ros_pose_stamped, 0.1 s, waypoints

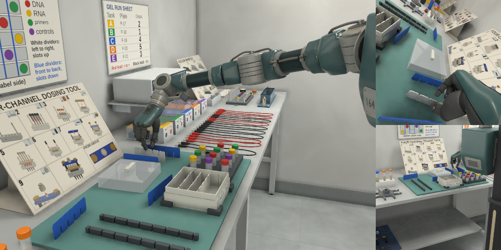R 624 -428 61, 4 5 -100, 57 82 7, 5, tips 15 32 124, 15 61 125, 6 43 74, -10 40 66, -21 39 60. Camera 420 603 439, 6 -96 -28, -100 -6 -2
pose: {position: {x: 0.6239, y: -0.4278, z: 0.0608}, orientation: {x: 0.297, y: 0.954, z: 0.031, w: 0.011}}
gripper: {position: 0.0050}
thumb: {thumb_x: 0.0151, thumb_y: 0.0324, thumb_z: 0.1241}
index: {index_x: 0.0154, index_y: 0.0614, index_z: 0.1252}
middle: {middle_x: 0.0061, middle_y: 0.0434, middle_z: 0.0738}
ring: {ring_x: -0.0099, ring_y: 0.0401, ring_z: 0.0660}
little: {little_x: -0.0211, little_y: 0.0392, little_z: 0.0596}

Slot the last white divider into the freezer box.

pose: {position: {x: 0.6235, y: -0.4276, z: 0.0539}, orientation: {x: 0.297, y: 0.954, z: 0.031, w: 0.011}}
gripper: {position: 0.0016}
thumb: {thumb_x: 0.0151, thumb_y: 0.0348, thumb_z: 0.1241}
index: {index_x: 0.0163, index_y: 0.0583, index_z: 0.1252}
middle: {middle_x: 0.0060, middle_y: 0.0435, middle_z: 0.0736}
ring: {ring_x: -0.0100, ring_y: 0.0401, ring_z: 0.0653}
little: {little_x: -0.0217, little_y: 0.0393, little_z: 0.0592}
